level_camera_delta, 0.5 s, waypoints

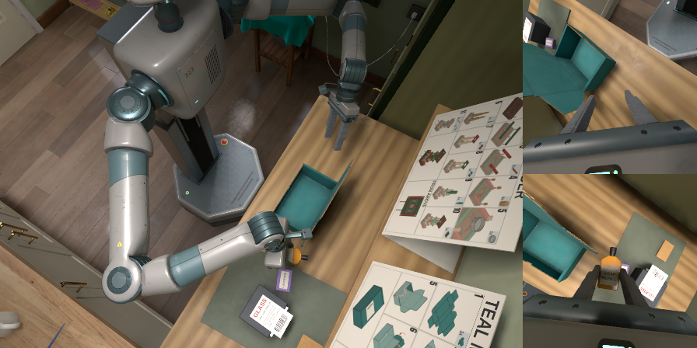R 69 959 110, 26 96 -11, -13 -8 -99, 48. L 248 1009 521, -11 87 -48, -27 44 86, 70. Base. Camera 2053, -1 93 36, 100 1 0

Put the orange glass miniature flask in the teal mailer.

R504529660502532499496 L500500500 B500500500
